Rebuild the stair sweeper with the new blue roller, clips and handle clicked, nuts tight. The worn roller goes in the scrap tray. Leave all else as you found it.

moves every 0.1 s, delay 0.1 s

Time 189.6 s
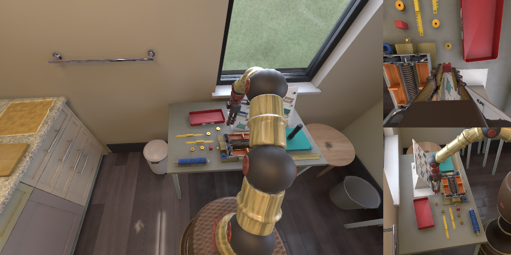C553 R564716423500600499494501600022e554579343

R499530500
R500521499
R500513499
R500509498
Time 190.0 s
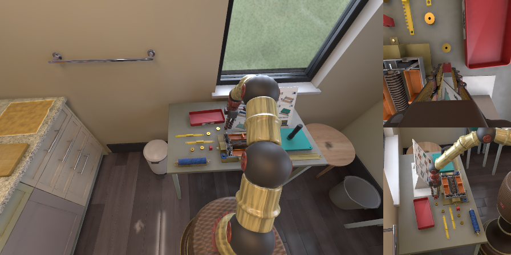C553 R564727424500600500494500600022e554586347

R500503499
hold
hold
R499498499
hold
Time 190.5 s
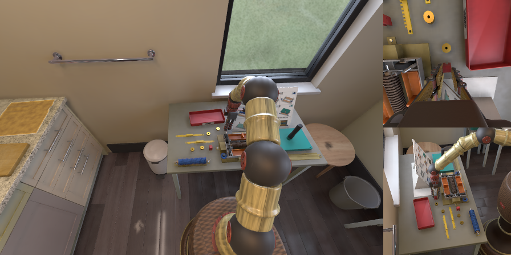C553 R564728424500600500494500600022e554587348

hold
hold
R500498499500500500510
hold
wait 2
